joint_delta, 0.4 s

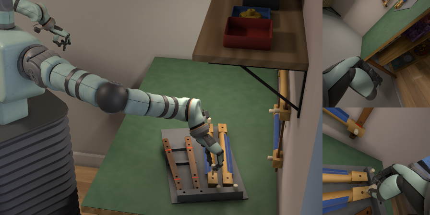R joints 15 94 -35 83 77 -75 121, 368 -696 91, 1 -1 -100, 5 -100 1, 7, tips 13 30 104, 20 48 105, 5 51 105. L joints 54 102 -65 133 82 -37 32, 392 289 158, 0 0 -100, -83 56 0, 0, tips 18 -37 68, 15 -39 104, 5 -37 63. Torso joints 262. Base. Camera -552 -1535 1084, 54 65 -53, 76 -64 -1

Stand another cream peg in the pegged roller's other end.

R513499465506470526528493t501508497i499496499m500496499 L503504502502506499498500t500499500i500499500m500500500 T498 B500500500
